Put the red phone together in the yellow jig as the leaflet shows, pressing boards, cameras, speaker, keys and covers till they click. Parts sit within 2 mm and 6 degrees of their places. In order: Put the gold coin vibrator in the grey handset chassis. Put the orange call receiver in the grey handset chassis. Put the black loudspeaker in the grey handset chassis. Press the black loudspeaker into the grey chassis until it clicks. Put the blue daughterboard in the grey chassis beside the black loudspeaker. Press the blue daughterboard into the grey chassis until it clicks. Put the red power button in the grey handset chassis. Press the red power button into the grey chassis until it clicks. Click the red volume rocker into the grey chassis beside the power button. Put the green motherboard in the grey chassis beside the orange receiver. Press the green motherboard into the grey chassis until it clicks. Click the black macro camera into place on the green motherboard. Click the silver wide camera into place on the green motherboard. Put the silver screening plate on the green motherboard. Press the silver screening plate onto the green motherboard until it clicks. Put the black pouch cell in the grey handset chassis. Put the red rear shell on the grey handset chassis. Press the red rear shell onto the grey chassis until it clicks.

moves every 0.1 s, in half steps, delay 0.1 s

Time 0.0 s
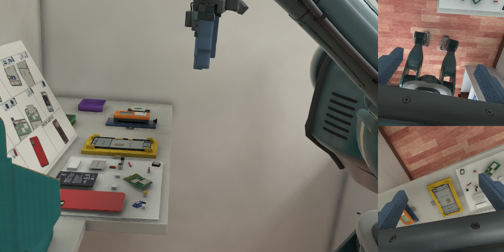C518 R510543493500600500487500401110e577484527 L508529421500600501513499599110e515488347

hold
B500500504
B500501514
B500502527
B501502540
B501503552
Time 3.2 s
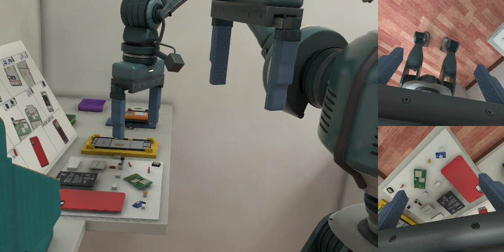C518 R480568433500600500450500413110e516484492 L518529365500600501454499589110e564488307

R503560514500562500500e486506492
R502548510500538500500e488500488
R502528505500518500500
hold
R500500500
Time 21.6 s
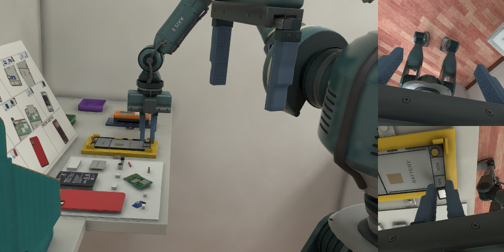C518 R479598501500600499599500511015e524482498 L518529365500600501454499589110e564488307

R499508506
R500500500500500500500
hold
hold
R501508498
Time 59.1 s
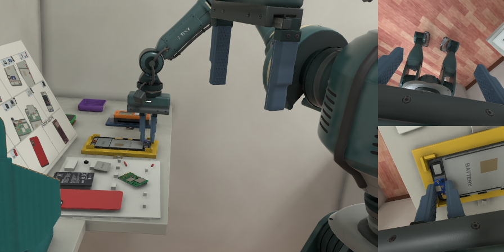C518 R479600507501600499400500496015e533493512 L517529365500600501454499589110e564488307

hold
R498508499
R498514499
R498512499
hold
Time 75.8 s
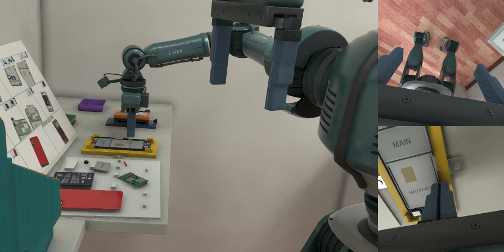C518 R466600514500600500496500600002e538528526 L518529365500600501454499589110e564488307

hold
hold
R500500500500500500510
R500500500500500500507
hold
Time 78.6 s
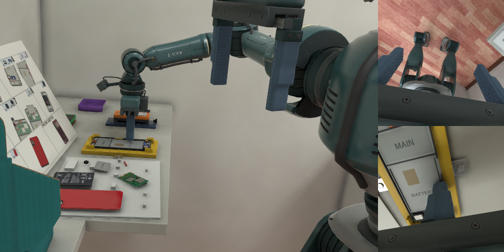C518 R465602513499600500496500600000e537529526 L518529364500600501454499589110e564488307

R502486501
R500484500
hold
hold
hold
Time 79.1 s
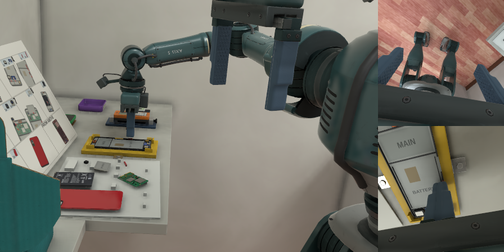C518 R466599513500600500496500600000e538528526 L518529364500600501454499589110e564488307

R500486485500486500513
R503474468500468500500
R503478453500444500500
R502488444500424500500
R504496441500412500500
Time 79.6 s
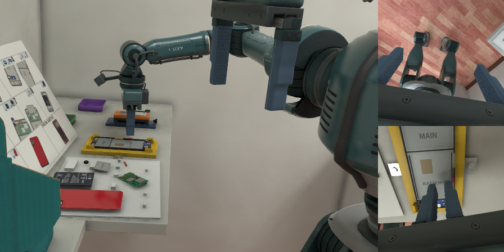C518 R466596507500600500473500596013e538528526 L518529365500600501454499589110e564488307

R504498445500412500500e490508498
R502500449498412499500e486510496
R502500449498412499500e483508495
R503502447500412500500e481506494
R503504447500412500500e479508493
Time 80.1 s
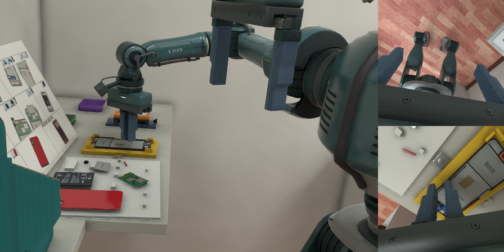C518 R467595493500600499411500546013e534530525 L518529365500600501454499589110e564488307

R502506444500412500500
R502512444500416500500
R503522458500434500500
R503530473500454500500
R502522486500476500500
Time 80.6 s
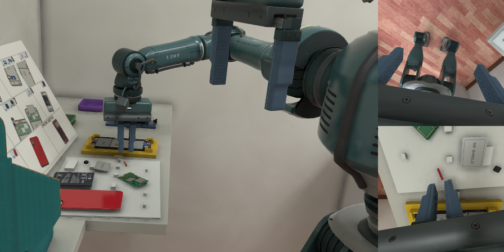C518 R468598479500600500404500472013e528532523 L518529364500600501454499589110e564488307

hold
hold
hold
R499510502
R498520499
R500520500500498500500
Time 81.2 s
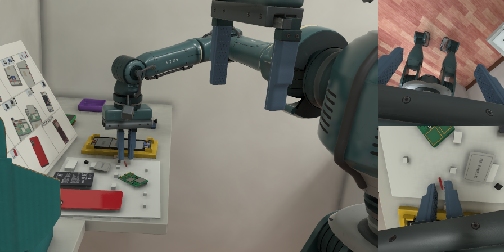C518 R468601477500600500408500462013e527532522 L518529365500600501454499589110e564488307

R500512500
R500506500
hold
hold
hold
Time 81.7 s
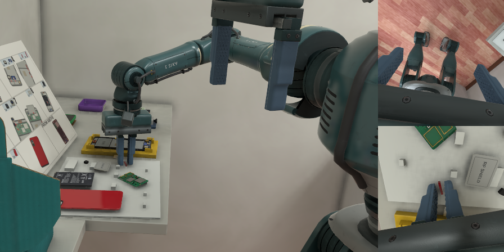C518 R468604477500600500408500461013e526533522 L518529365500600501454499589110e564488307

R500500500500500500487
hold
hold
hold
R500488504500508500500
R499466508500522500500
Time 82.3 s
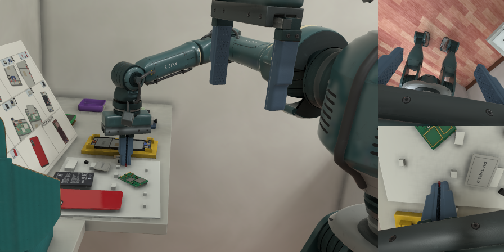C518 R468604477500600500408500462002e526533522 L518529365500600501454499589110e564488307

R494456524500542500500
R488462543500568500500
R484476556500584500500
R484488558500588500500
R484494558500588500500
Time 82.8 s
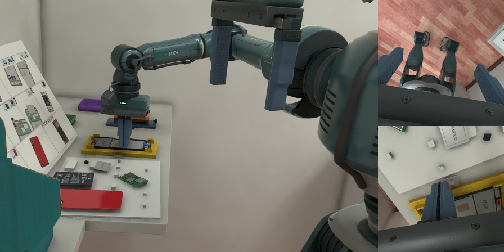C518 R465596487500600500401500516002e530531524 L518529365500600501454499589110e564488307

R484496558500590500500e510504507
R484500556500590500500
R484502556500588500500
R485504561500588500500
R483504565502590501500
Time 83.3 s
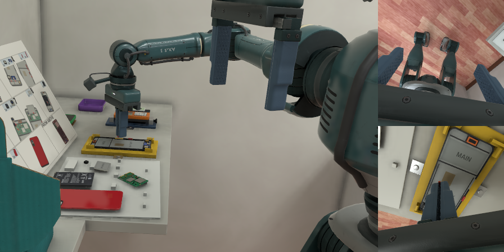C518 R461595502500600499446501584002e532531524 L518529365500600501454499589110e564488307

R484512558502578501500
R488522543500554500500
R493522527500532500500
R497512512
hold
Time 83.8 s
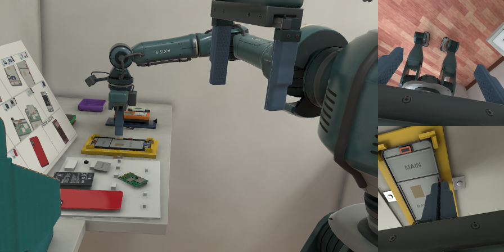C518 R457599514500600499496501600002e531531524 L517529365500600501454499589110e564488307

hold
hold
R500506500
R500512500
R498512499
R498510499
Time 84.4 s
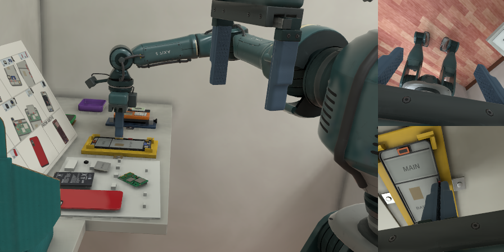C518 R458601514500600499496501600002e531531524 L518529365500600501454499589110e564488307

R500514500
R500516500
R500514500
hold
R500508500
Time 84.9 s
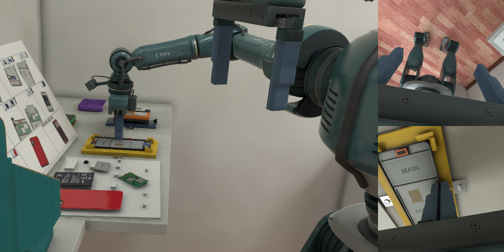C518 R457602514499600499496500600002e530531524 L518529364500600501455499589110e564488307

R500502500
R500500500
hold
hold
R500500500500500500510
R500500500500500500507
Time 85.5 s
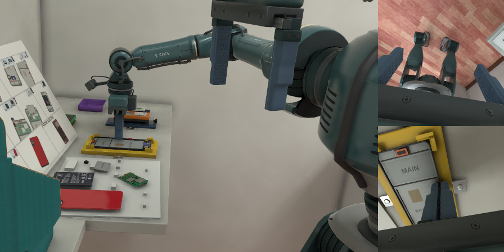C518 R457602514500600499496501600002e530531524 L518529365500600501454499589110e564488307

hold
hold
R500494500
R500486500
R500484500
hold
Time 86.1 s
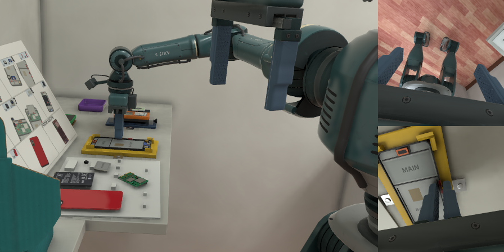C518 R457601514500600499496501600008e531531524 L518529365500600501454499589110e564488307

hold
hold
R505486483500504500537
R510474461501510498500
R520476428502522496500
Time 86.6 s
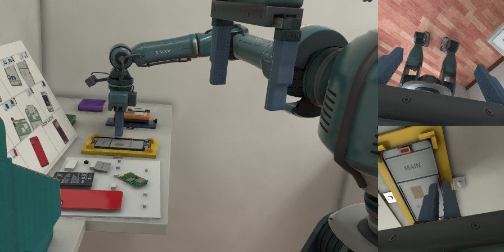C518 R458599513500600499497501600008e531530524 L517529365500600501455499589110e564488307

R528488399501536494500
R532496379503546493500
R535498369504554491500
R537500363507556490500
R537502368507556490500
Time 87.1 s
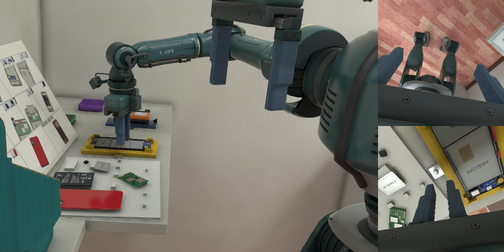C518 R466595486505600501530497595023e527531522 L518529365500600501454499589110e564488307

R535506378506550492500
R532514394505542493500
R524524430503528497500
R514532462501516498500
R508522486
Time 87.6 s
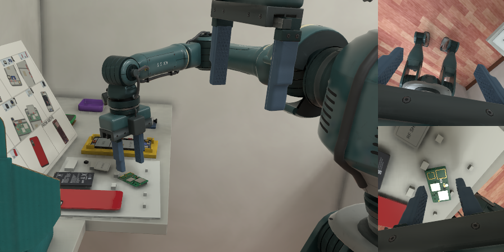C518 R475598456512599504565489575045e513538514 L517529364500600501454499589110e564488307

R502508496
R500500500500500500500
hold
R500502500
R502510501
R501520503497500501500
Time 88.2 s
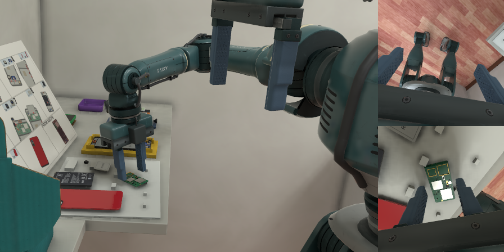C518 R476601455513599503567489573045e512538514 L518529365500600501454499589110e564488307

R501516503
hold
hold
hold
R500500500500500500487
hold
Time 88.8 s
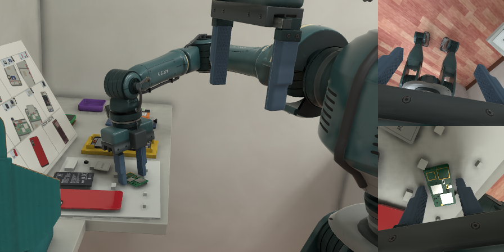C518 R476604455512599502567490573045e513539514 L518529365500600501454499589110e564488307

hold
hold
R500488500500496500500
R502466501500490500497
R495456517498470499500
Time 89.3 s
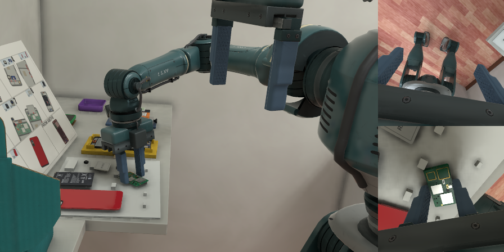C518 R476603455512599502566490574035e513538514 L518529365500600501454499589110e564488307

R478462545496442498500
R466476564496424498500
R463488565498416499500
R466496564497414501500
R468500560496414500500
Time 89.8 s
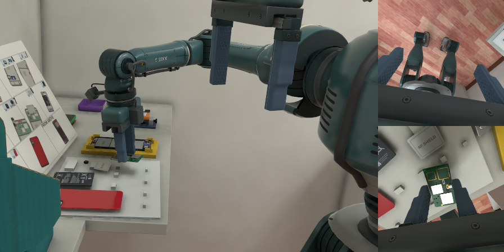C518 R470595467511599506519492598035e517536517 L518529365500600501455499589110e564488307

R468500558496414500500
R469500556495414502500
R468500558495414502500
R468500558495414502500
R468500558494416504500
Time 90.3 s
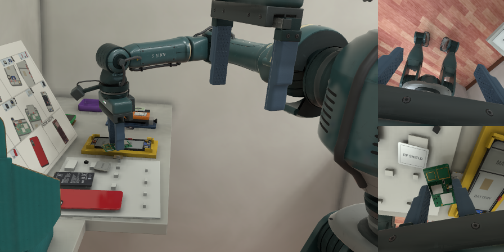C518 R461595482504600508443496582035e521533520 L518529365500600501454499589110e564488307

R468500560494414504500e517498512
R465504566496414505500e512502507
R463508567494416504500e507502505
R468516558494430504500e499500502
R479526539497452503500e496502500
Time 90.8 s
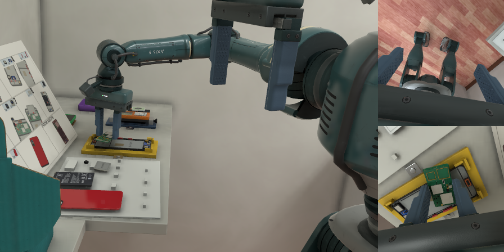C518 R452595499496600502402496519035e525533521 L518529365500600501455499589110e565488307

R489524519499474502500
R495512507
hold
hold
R500508500502500501500
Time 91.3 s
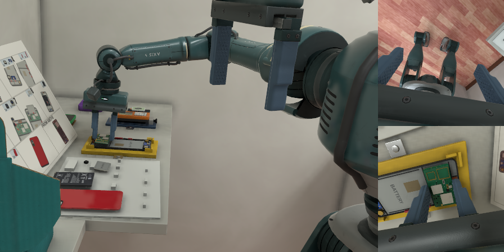C518 R449600505495600499400495496035e524533521 L518529365500600501454499589110e564488307

R500516500
hold
hold
hold
R500502500500500500506
hold
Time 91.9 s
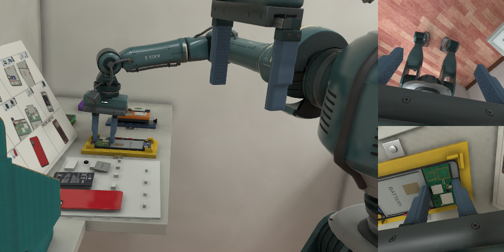C518 R449602505494600500400494496035e524533521 L518529365500600501454499589110e564488307

hold
hold
R500498500
R500494500
R500492500
R500494504501500494500
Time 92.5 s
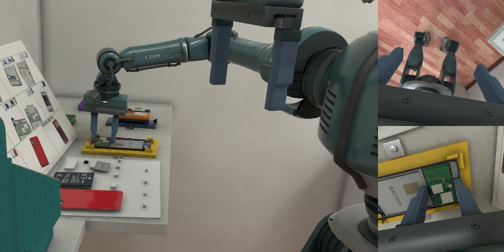C518 R449601505494600500400494496041e524533521 L518529365500600501454499589110e564488307

R499496508498500488500
hold
hold
R502500501
hold
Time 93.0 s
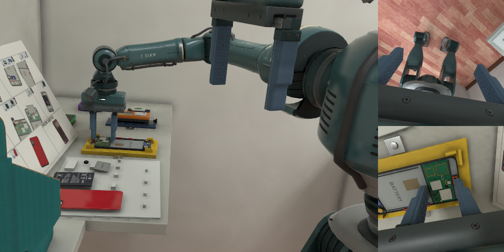C518 R448600506499600499400499496041e522534520 L518529365500600501454499589110e564488307

R500502500501500498469
hold
R500500500
hold
hold
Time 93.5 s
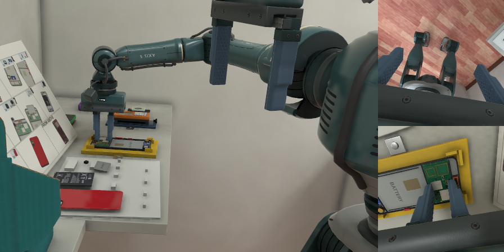C518 R448601506500600499400500496018e521534520 L518529365500600501454499589110e564488307

hold
hold
R500504500
R500510500
R502514501
R502514501
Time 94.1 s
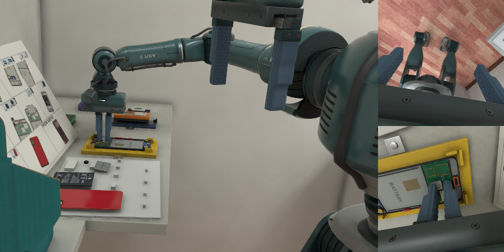C518 R448601506500600499400500496010e521534519 L518529365500600501454499589110e564488307

R502518501500500500500
R500524500
hold
hold
hold
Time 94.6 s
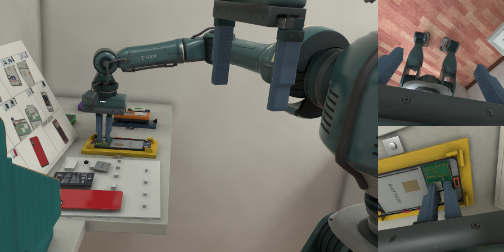C518 R448602506499600499400499496010e521534520 L518529364499600501454499589110e564488307

R502502501
R502486501
R499482502
hold
hold
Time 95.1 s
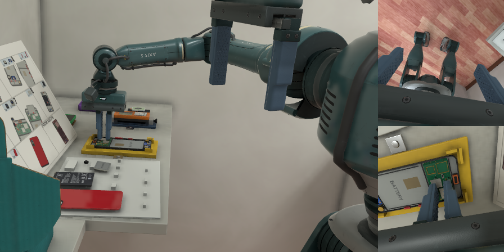C518 R449600506500600499400500496010e522534520 L518529365500600501454499589110e564488307

hold
hold
hold
R499484482501490503506
R499472462503474503500
R497476442504446506500
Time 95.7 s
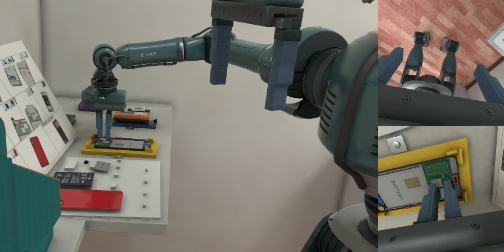C518 R448598505499600500400499493010e522534520 L518529365500600501454499589110e564488307

R497490427507422509500
R496498422509412510500
R496502424510412511500
R495506426513414510500
R494512428516418509500
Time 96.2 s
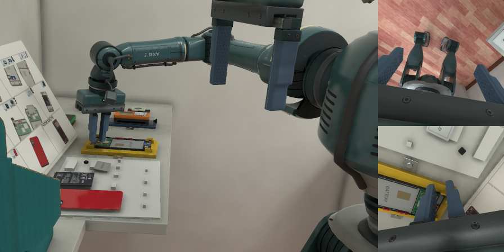C518 R448595486489599503427494432016e520535519 L518529365500600501454499589110e564488307

R493524445513436506500
R493532466507460503500e482506490
R495524487504482502500e489500495
R497508497
hold
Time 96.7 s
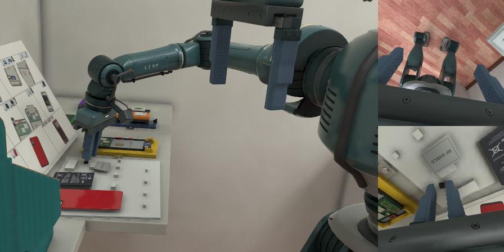C518 R446601474482598506469500405016e516537516 L517529365500600501455499589110e564488307

hold
R499510502
R497518501
R496518500
R496512500
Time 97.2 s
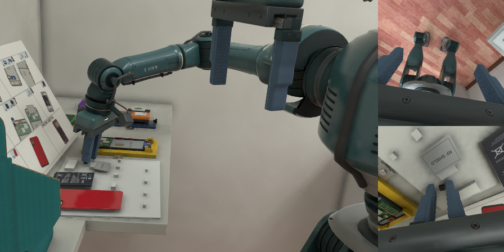C518 R446603474482598505469500405016e515537516 L518529365500600501454499589110e564488307

R497506501
hold
hold
R500500500500500500492
hold
hold
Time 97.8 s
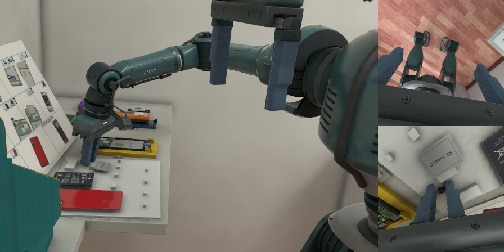C518 R445604474482598506469500405016e515537515 L518529365500600501454499589110e564488307

hold
R500496500
R503478499493506501500
R509458495483514499500
R524456491467530495500
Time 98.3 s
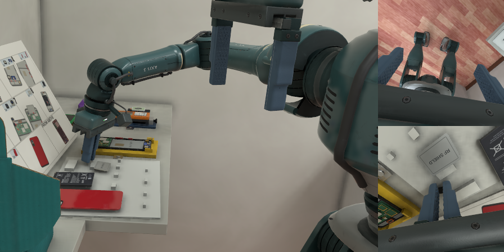C518 R446601474482598502466496406008e516537516 L517529365500600501454499589110e564488307

R535466485456542492500
R539478484449546487500
R542488483449544482500e548486525
R542494483449544478500e545490522
R540494482448542473500e540494517
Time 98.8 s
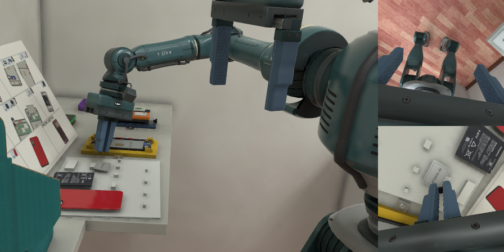C518 R456595470488594467432468434008e527532522 L518529365500600501454499589110e564488307

R540496482448538469500
R540500482449534467500
R540502482449532463500
R543504481449530461500
R545512480449524456500
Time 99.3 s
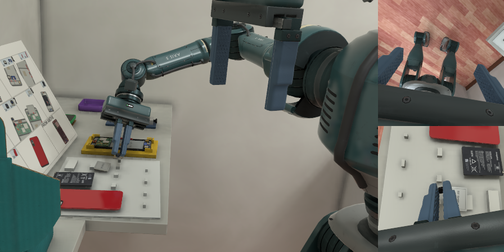C518 R467594465497571430406474477008e536530526 L518529365500600501454499589110e564488307

R543520481451520457500
R528530486462514466500
R514536493476508479500
R506524496487504490500
R501508498
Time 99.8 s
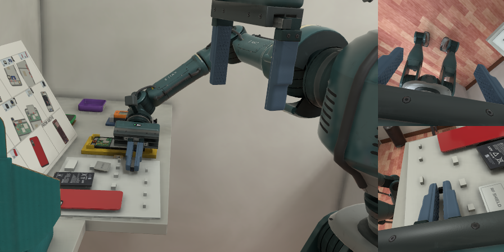C518 R475601462503544410400499496008e533532525 L517529365500600501454499589110e564488307

hold
hold
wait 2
R500504500
R500508500
R501508498501500498500
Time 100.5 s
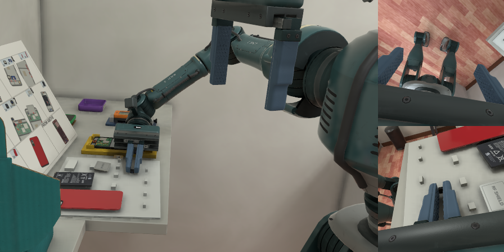C518 R474602462503543410400499496008e531533524 L518529365500600501454499589110e564488307

hold
R500500500
hold
R500500500500500500508
hold
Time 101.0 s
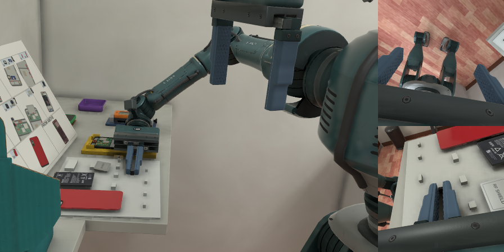C518 R475603462503543410400500496010e531533524 L518529365500600501454499589110e564488307

hold
hold
R500498500502500501500
R500492500513500501500
R502486501528500501500
R502488501546500500500
